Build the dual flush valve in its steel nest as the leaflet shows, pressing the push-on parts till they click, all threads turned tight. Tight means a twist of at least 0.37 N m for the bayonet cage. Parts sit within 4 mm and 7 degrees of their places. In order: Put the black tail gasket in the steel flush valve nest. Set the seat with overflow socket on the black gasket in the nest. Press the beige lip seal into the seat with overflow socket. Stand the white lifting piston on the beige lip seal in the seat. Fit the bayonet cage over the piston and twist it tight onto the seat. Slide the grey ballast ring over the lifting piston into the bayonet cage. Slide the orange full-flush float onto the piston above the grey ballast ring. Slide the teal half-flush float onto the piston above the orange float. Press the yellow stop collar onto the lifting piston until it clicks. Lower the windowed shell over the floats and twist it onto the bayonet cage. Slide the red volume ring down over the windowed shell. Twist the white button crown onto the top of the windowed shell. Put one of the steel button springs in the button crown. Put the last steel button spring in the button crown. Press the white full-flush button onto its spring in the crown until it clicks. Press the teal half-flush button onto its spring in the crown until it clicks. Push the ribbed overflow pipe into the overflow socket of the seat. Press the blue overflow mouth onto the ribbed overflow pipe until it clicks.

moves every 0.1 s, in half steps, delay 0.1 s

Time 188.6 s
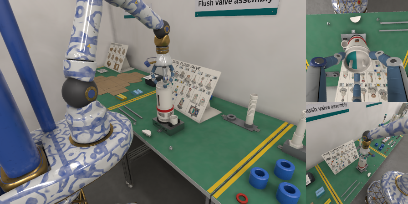C527 R507584468500600502491498600065t500461646i535521646m464521646e454481420

hold
hold
R500504500t500531488i461478480m539478480
R500508500t500536485i456475474m544475474
R500512500t500536484i455475473m545475473
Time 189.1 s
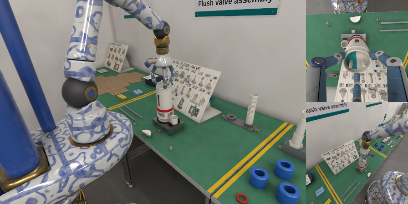C527 R506584468500600502491498600064t500461646i535521646m465521646e454481421

R501514498m545474473
R499518497t500535485
R500522500
R500524500
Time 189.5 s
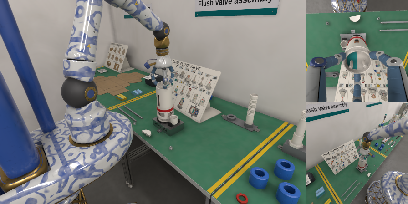C527 R506585468500600503491497600064t500463645i535521646m465522646e455481421

R500526500
hold
hold
R500512500t500519494i475485491m525485491
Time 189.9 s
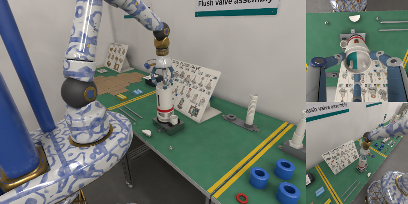C527 R506585468500600504491496599064t500463645i536521646m465522646e455481421

R500500500t500500501i499500500m500500501
R500494500t500499500i501500500m499500500
R500490500t500499500i501501500m499501500
R500484500t500499499i501501500m499500500
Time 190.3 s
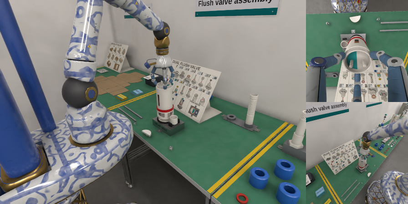C527 R506585468500600502491498600069t500460646i537522646m463523647e455481420

R500478500t500498500i501501500m498501500
R500474500t500496500i502501500
R500476500t500496501
R500482500t500496501
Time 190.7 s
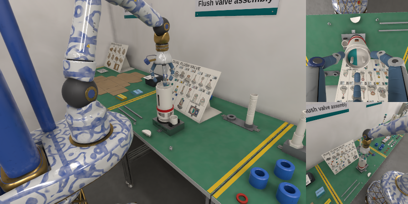C527 R506580468500600502491498600072t500458646i539523646m461523647e454480419

R500490500i501500500m499500500
hold
R502498501t500499500
hold
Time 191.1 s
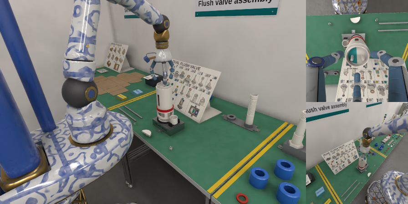C527 R506578468500600502491498600075t500455647i539523646m461523647e453480418

R500500500
R499500497t500503500i498498500m502498500
R499492488t500509500i493495500m507495500
R498486472500502500500t500512500i490494500m510494500
R497490447500504500500t500512500i490494500m510494500
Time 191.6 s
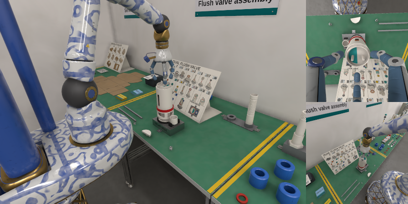C527 R506577467500600502491498600071t500457647i538522646m462522647e453479417

R495502422500508500500t500512500i490494500m510494500
R499518402500514500500t500512500i490494500m510494500
R499534391497520501500t500502500i495497500m505497500
R504552391497526501500t500512496i485491494m516491494
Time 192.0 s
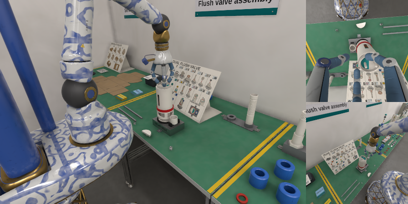C527 R506578452500600503497497600042t500473647i526515647m474515647e449476408

R505568398497530501500t500502500i498499500m502499500
R508582409497532501500t500504499i495497498m505497498
R509594422496532500500t500518491i478487487m522487487
R510606438496530498500t500500501i501501502m499501502
